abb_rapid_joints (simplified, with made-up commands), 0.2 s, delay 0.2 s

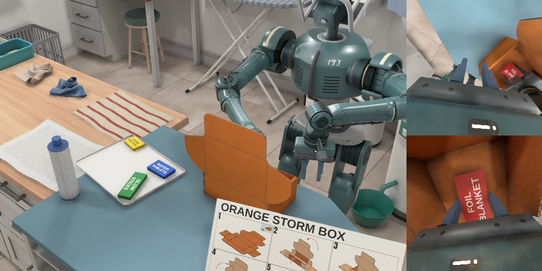R joints 82 2 -89 58 -101 93 -34, 540 -11 30, -1 -13 -99, -100 0 1, 61. L joints 110 39 -104 86 -75 89 -109, 517 212 172, 0 -1 -100, 45 -89 1, 32. Torso joints 479. Base. Camera 1574 720 1086, -63 -55 -55, -64 77 -4
T_ROB_R: MoveAbsJ [82.2,2.3,-88.6,58.1,-101.0,93.2,-33.8], v10, fine, tool0;
T_ROB_R: g_MoveTo 60.9;
T_ROB_L: MoveAbsJ [109.6,39.3,-104.2,85.7,-74.7,89.3,-108.8], v10, fine, tool0;
T_ROB_L: g_MoveTo 32.2;
Set_torso [478.8];
Set_base [0.0,0.0,0.0];

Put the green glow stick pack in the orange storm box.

T_ROB_R: MoveAbsJ [81.5,1.9,-89.1,57.0,-101.3,92.3,-34.4], v30, fine, tool0;
T_ROB_R: g_MoveTo 77.0;
Set_base [-0.1,0.0,0.0];
